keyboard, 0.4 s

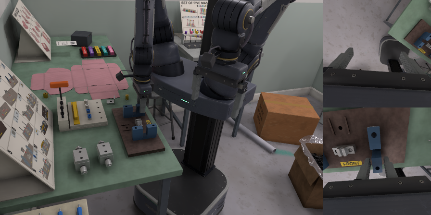R -42 581 937, 0 100 0, -34 0 94, 31. L 163 346 602, 0 100 0, -75 0 66, 110. Base. Camera 633, 4 52 85, 100 -7 0

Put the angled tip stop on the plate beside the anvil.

R> a4 r31 w3 e1
